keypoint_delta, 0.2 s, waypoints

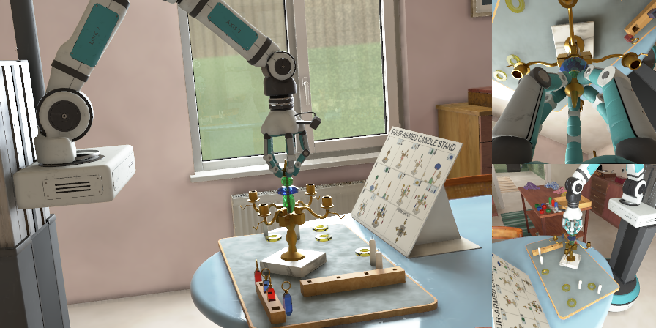R 74 280 1480, 0 100 1, -100 0 9, 22, tips 0 -19 148, 20 -7 147, 12 15 148, -11 15 148, -18 -5 148. Base. Camera 543, -2 17 99, 100 9 0

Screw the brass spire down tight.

R500501500480500490519500507t500508496i492503497m493493495r504494495l509502495 B500500500
